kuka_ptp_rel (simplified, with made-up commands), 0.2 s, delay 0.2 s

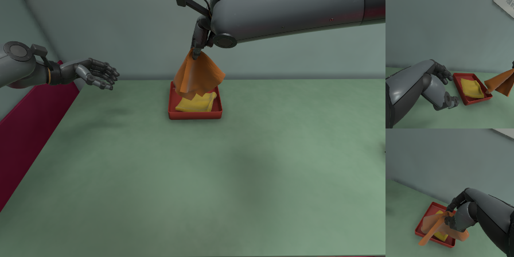R joints 122 57 -108 107 80 -45 92, 643 -8 286, 7 28 -96, 100 -5 5, 0, tips 16 39 122, 24 54 123, 6 45 63, -14 43 56. L joints 46 88 -45 100 133 -34 22, 629 264 203, 0 -82 -57, -100 -1 1, 44, tips 17 -16 123, 26 -77 125, 6 -77 124, -15 -77 121. Torso joints 584. Base. Head 0 49. Camera 128 0 537, 66 0 -75, 0 -100 0

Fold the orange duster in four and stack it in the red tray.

R: PTP_REL {A1 0.82, A2 2.63, A3 0.27, A4 3.92, A5 0.95, A6 -0.04, A7 -0.14}
L: GRIP(44.6)
